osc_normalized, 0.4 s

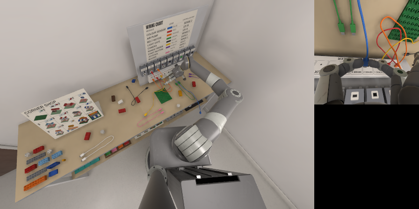R 749 -57 115, 34 30 -89, -54 84 8, 11, tips 0 -20 158, 30 126 155, 0 14 160, -30 126 155. Base. Head -4 62. Camera 5 152 929, 47 -3 -88, -7 -100 0

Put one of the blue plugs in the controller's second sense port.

[0.171, 0.236, -0.262, -0.013, 0.022, 0.000, 1.00, 0.000, 0.000, 0.000, 0.000, 0.000, 0.000, 0.000, 0.000, 0.000, 0.000, 0.000, 0.000, 0.000, 0.000, 0.000, 0.000, 0.000]
